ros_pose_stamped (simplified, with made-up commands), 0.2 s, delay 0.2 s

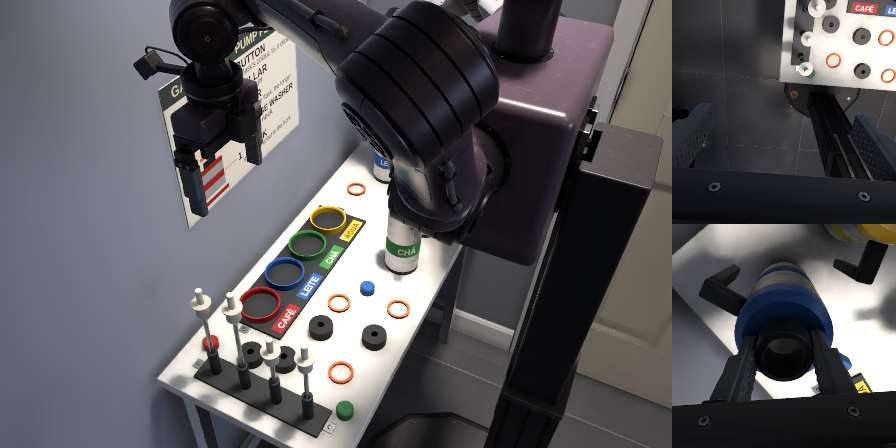R 467 -583 201, 0 0 -100, -88 48 0, 41. L 333 292 635, 0 0 -100, 0 -100 0, 110. Base. Camera -79 767 1111, 35 -65 -67, -88 -47 0
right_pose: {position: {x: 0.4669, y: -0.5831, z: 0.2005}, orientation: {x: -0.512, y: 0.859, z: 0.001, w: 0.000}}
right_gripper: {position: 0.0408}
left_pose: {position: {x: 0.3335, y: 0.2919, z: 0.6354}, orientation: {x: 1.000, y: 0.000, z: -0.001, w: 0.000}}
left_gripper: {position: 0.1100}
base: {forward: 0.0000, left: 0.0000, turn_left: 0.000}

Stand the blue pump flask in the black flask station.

right_pose: {position: {x: 0.4672, y: -0.5822, z: 0.2129}, orientation: {x: -0.512, y: 0.859, z: 0.002, w: 0.000}}
right_gripper: {position: 0.0309}
left_pose: {position: {x: 0.3336, y: 0.2916, z: 0.6354}, orientation: {x: 1.000, y: 0.000, z: -0.001, w: 0.001}}
base: {forward: 0.0001, left: 0.0001, turn_left: 0.000}
